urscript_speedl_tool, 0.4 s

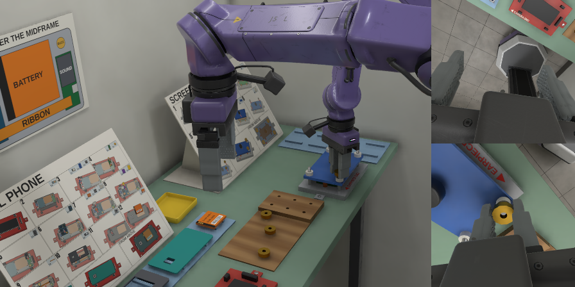R 271 728 1319, 0 100 0, 43 0 -90, 25. L -24 408 778, 0 100 0, 21 0 98, 94. Base. Camera 803, -3 43 90, 100 7 0

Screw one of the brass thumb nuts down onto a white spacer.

speedl(in_tool([-0.001, -0.002, 0.001, 0.00, 0.00, 0.06]), a=5) # right
rq_move(157) # right
speedl(in_tool([0.000, 0.000, 0.000, 0.00, 0.00, 0.00]), a=5) # left
rq_move(0) # left
set_base([0.000, 0.000, 0.000])
